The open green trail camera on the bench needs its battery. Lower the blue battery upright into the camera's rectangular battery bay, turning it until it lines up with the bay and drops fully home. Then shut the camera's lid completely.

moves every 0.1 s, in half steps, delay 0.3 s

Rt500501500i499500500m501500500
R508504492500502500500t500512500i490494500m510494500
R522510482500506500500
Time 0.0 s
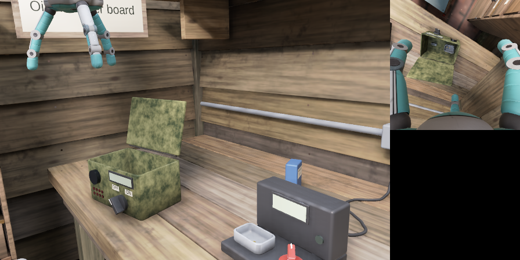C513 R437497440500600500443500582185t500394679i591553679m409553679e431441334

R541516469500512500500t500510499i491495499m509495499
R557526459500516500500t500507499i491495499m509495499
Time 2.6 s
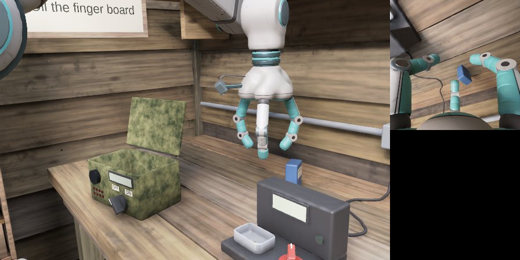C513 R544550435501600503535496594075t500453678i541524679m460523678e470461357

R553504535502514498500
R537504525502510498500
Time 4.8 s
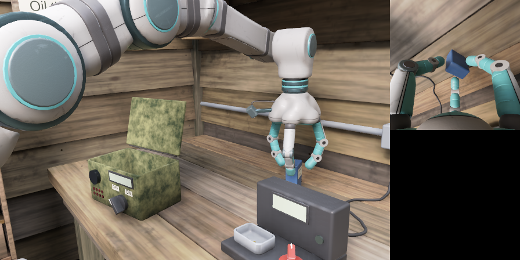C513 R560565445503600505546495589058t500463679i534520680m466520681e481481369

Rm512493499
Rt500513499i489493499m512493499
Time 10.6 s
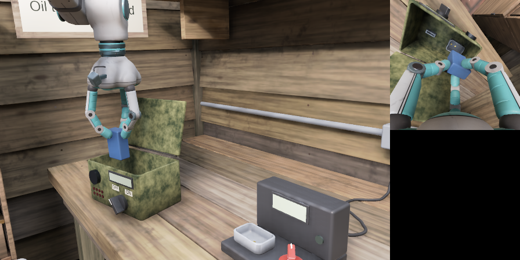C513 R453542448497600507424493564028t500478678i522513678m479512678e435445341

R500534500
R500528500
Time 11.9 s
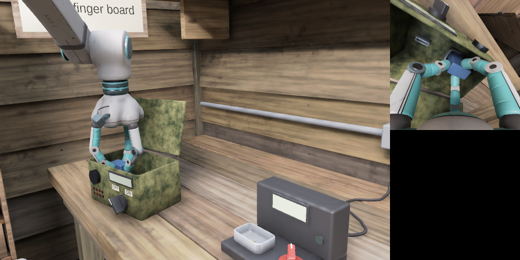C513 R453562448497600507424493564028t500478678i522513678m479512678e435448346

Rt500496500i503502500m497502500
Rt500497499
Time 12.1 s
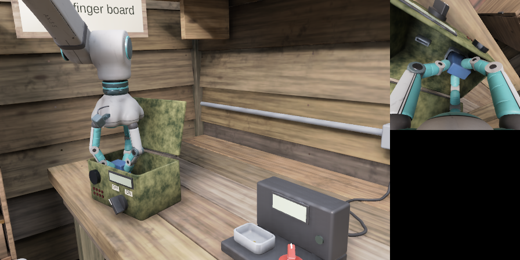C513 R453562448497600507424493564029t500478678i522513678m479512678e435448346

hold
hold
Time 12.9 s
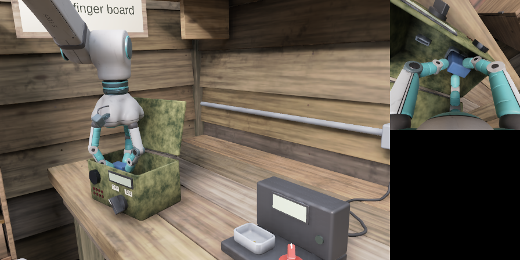C513 R453561448497600508424493564036t500474678i525515678m476514678e435448346

R500456500t500498501i499499500m500500501
R500440502t500497501i499499501m500500501
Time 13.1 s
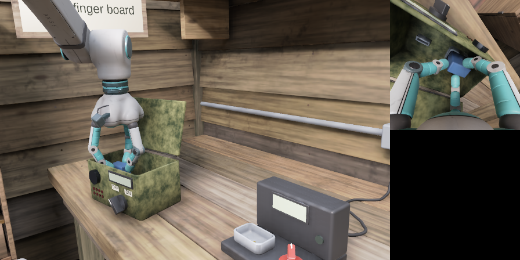C513 R453560448497600508424493564037t500474678i526515678m476515678e435448346

R498426500498502498500t500497501m499500501
R492416502498502496500
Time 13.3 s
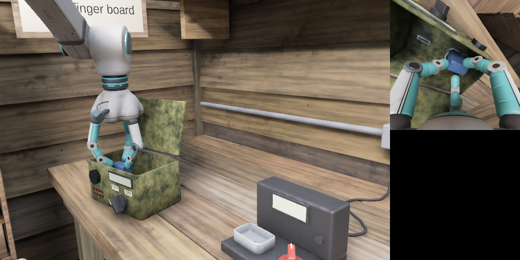C513 R453556448497600508424493564038t500474678i526516678m475515678e435447344

R488416504498502496500
R486416504498502494500t500499500i501500500
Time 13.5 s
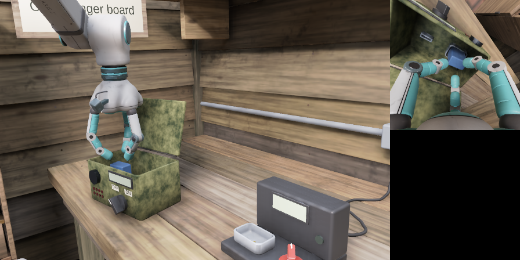C513 R453549448497600508424493565039t500472678i526515678m475515678e435446342

R482418504496502494500
R482424504498502494500
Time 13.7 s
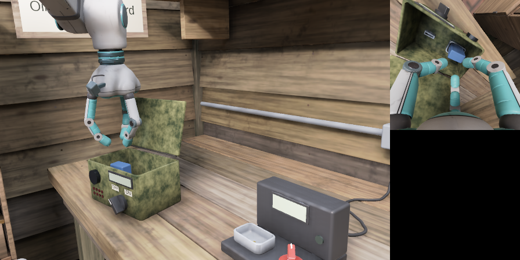C513 R452540448499600507424495565039t500471679i525515679m474515679e434444340

R486440504498502496500
R490460502498502498500
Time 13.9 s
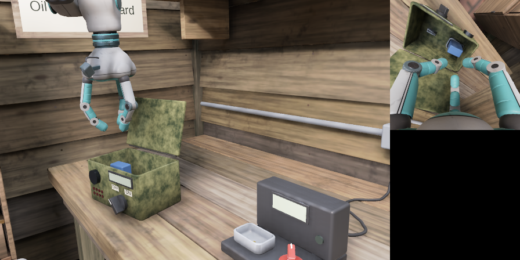C513 R450530448502600506425497566040t500470679i526515679m474515679e434444339

R496484502
hold
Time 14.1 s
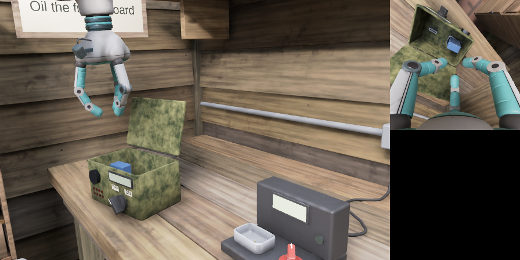C513 R449524449504600506425499566040t500470679i526515679m474515679e433443339

hold
R500500498
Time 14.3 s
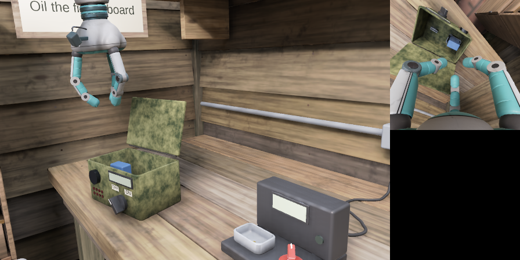C513 R448519449504600505426500567040t500470679i526515679m474515679e433443339

R504498508t500488500i510506500m489506500
R513494526502500498500t500476500i521512500m479512500
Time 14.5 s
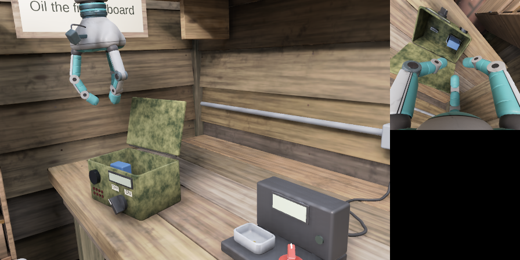C513 R448519449505600505426500567040t500470679i526515679m474515679e433443339

R525490547504500496500t500473500i524514500m476514500
R535486563504500496500
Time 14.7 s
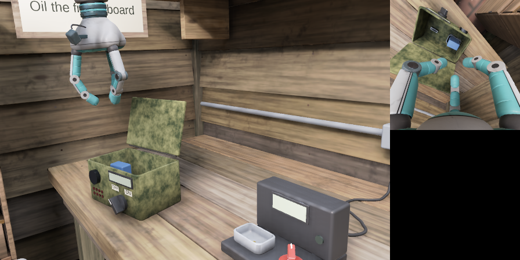C513 R448519449504600505426500567041t500470679i526515679m474515679e433444340

R540490571
R546494571
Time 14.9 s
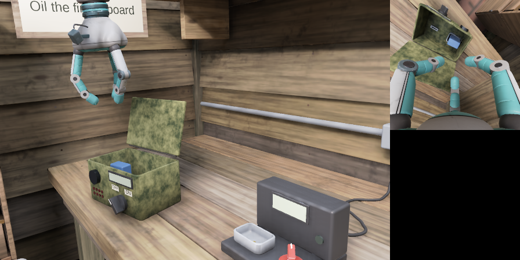C513 R449518452505600506426500567061t500459679i534520679m466520679e433444341

R549500567t500499500
R547508559
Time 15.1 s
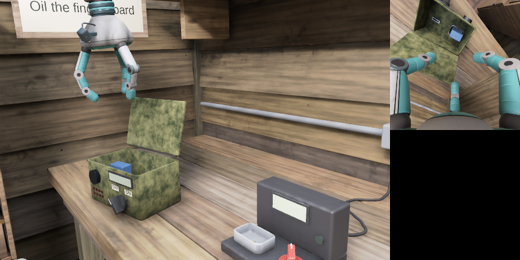C513 R453517459507600507426500567093t500443679i549528679m452528679e433447348

R533520543
R518536522
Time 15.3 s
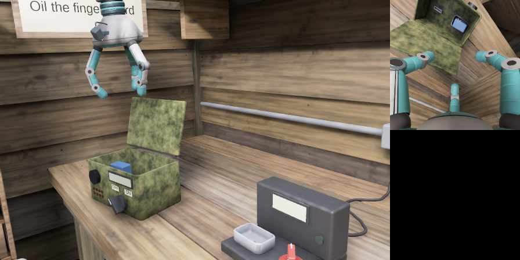C513 R458516467507600507426500567099t500441679i551529679m449529679e435452356

R504542506
R496536496
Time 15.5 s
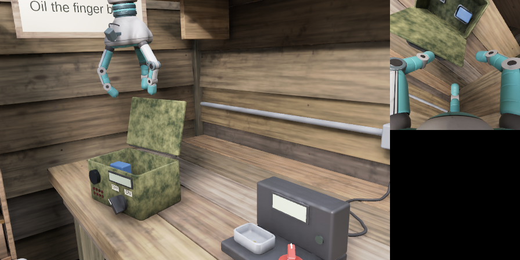C513 R464517475507600507426500567099t500441679i552530679m449530679e437459366

R486522486
R479508476
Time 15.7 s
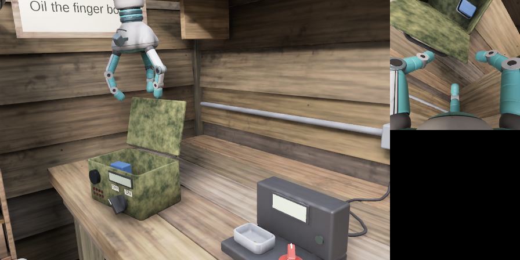C513 R465521476506600507426500567099t500440679i552530679m449530679e438460367

R473500469
R469500463
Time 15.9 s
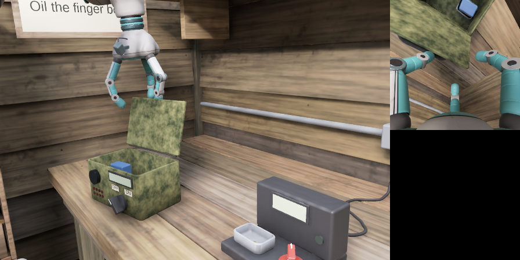C513 R465525476507600507426500567099t500440679i552530679m449530679e438459366

R463504459502500498500
R459504457504500496500
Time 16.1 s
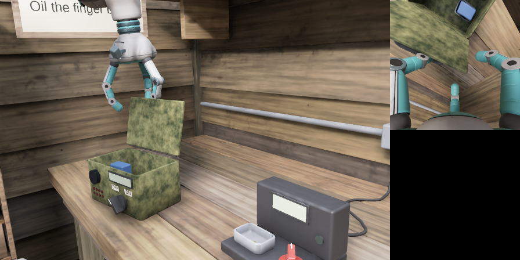C513 R463526474507599507426500567099t500440679i552530679m449530679e437457363

R459510455504500496500
R459514453506500496500
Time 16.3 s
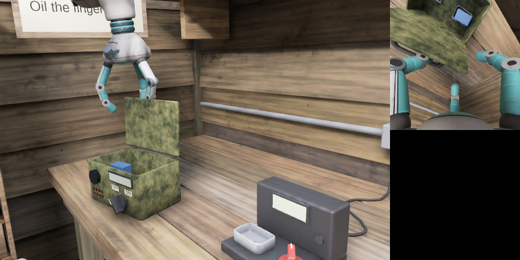C513 R459526470507599507426500567099t500440679i552530679m449530679e435454359

R459522453506500494500
R459528455506500492500
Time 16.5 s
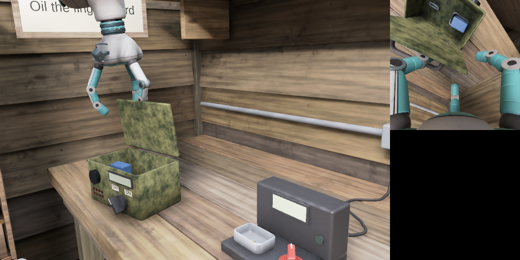C513 R455527465508599509426500567099t500440679i552530679m449530679e434450352

R461536459506500492500
R465538463506500494500
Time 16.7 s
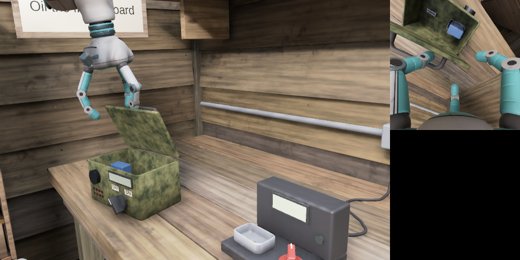C513 R449529459511599513426499567099t500440679i552530679m449530679e431445342

R473538467506500496500e495484468
R479538474504500496500
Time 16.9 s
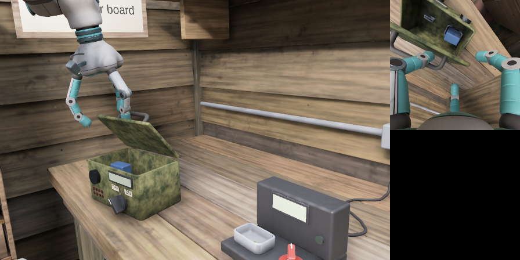C513 R446532455513598514426500567100t500440679i552530679m449530679e431444339

R482536482502500498500
R486530486
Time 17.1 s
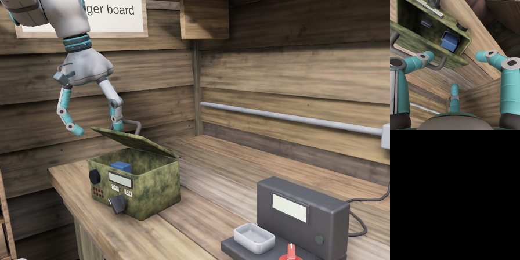C513 R441537450516597517426500567100t500440679i552530679m449530679e430442333

R490524490
R494518494
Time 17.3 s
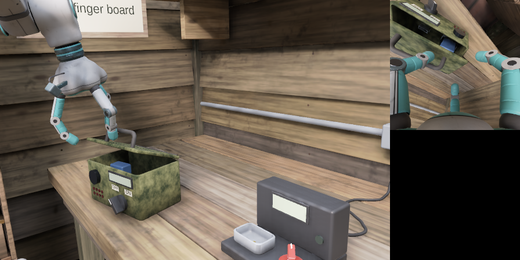C513 R439542447518597519426500567100t500440679i552530679m449530679e430442331

R496516494
R496514494
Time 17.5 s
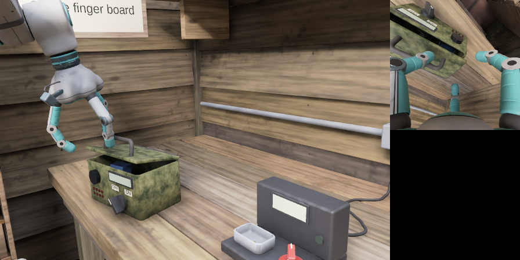C513 R438545446518597519426500567100t500440679i552530679m449530679e429442331

R496512496
R496510496
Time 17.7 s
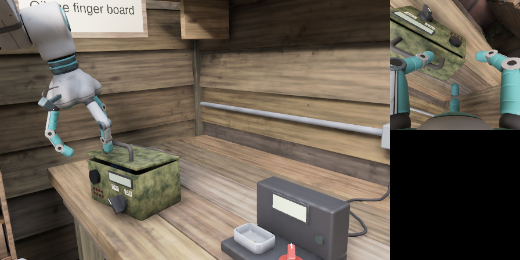C513 R437547445517597519426500567100t500440679i552530679m449530679e429442331

R496506496
hold
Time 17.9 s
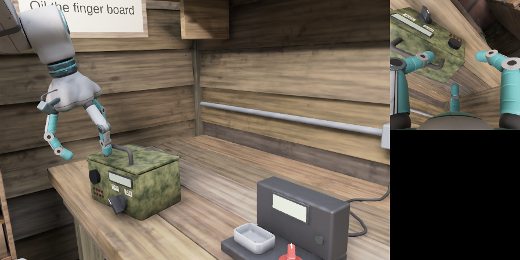C513 R437548445517597519426500567100t500440679i552530679m449530679e429442331

hold
hold
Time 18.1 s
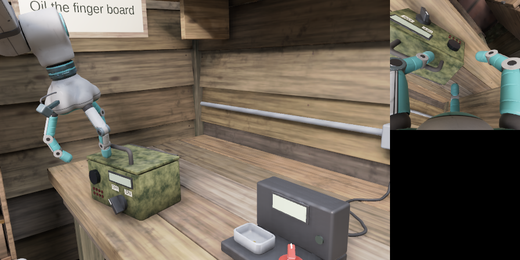C513 R436549444517597519426500567100t500440679i552530679m449530679e429442331

R496496496
R492492492
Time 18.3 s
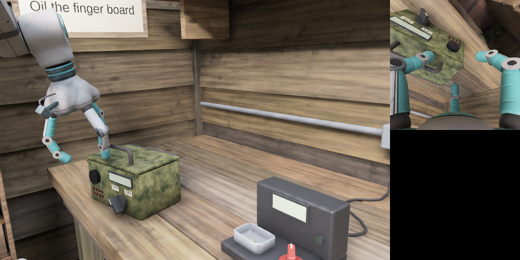C513 R436549444517597519426500567100t500440679i552530679m449530679e429442331

R492478492
R494462494
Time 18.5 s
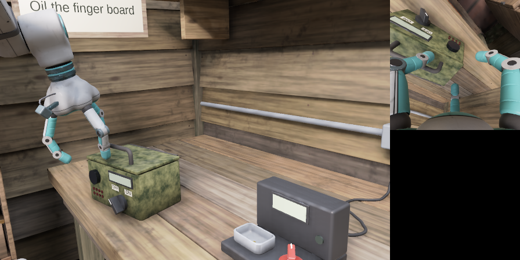C513 R436549444517597519426500567100t500440679i552530679m449530679e429442331

R498442498
R500432500
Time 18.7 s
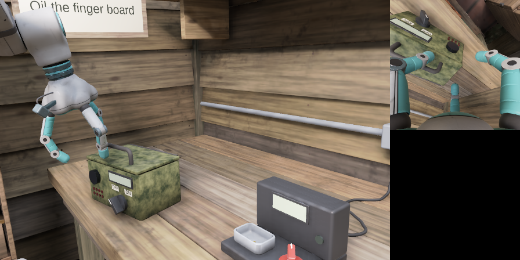C513 R435548443517597519426500567100t500440679i552530679m449530679e429441330

R500430500
R500434500
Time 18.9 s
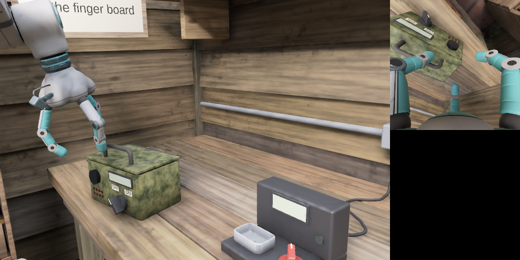C513 R434543442517597519426500567100t500440679i552530679m449530679e429441328

R500446500
R500460500
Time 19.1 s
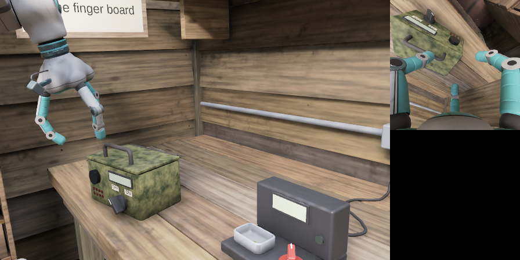C513 R435533443517597519426500567100t500440679i552530679m449530679e430440325

R500480500
hold
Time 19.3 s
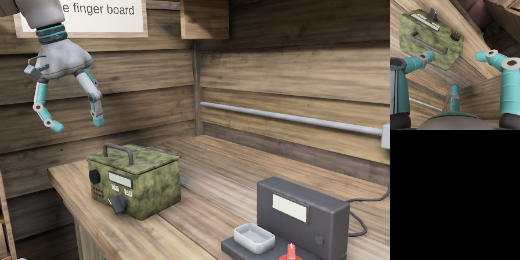C513 R435527442517597519426500567100t500440679i552530679m449530679e430439323

hold
hold
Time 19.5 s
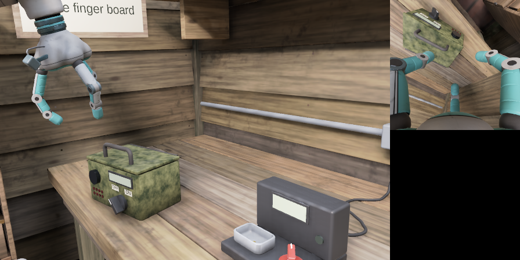C513 R435525442517597519426500567100t500440679i552530679m449530679e430439323

hold
hold
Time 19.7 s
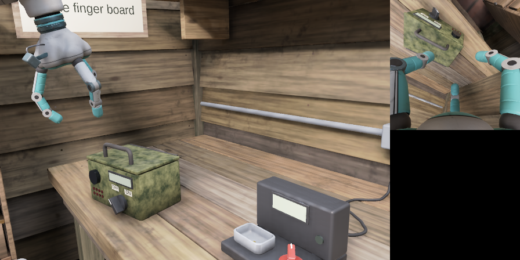C513 R435524442517597519426500567100t500440679i552530679m449530679e430439323

hold
hold
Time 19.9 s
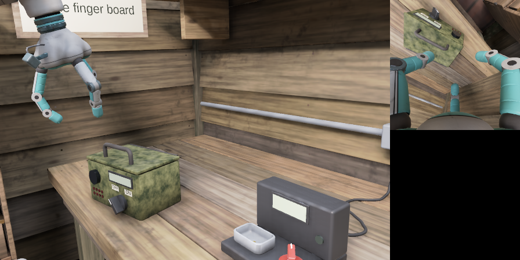C513 R435524442517597519426500567100t500440679i552530679m449530679e430439323

hold
hold
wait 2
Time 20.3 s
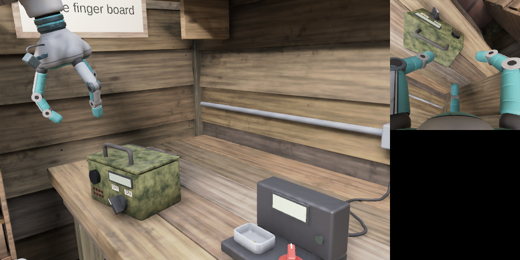C513 R435524442517597519426500567100t500440679i552530679m449530679e430439323

hold
hold
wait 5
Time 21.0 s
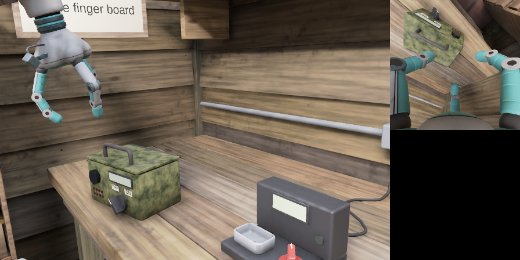C513 R435524442517597519426500567100t500440679i552530679m449530679e430439323

hold
hold
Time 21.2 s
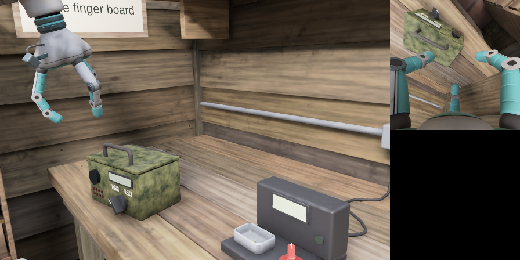C513 R435524442517597519426500567100t500440679i552530679m449530679e430439323

done
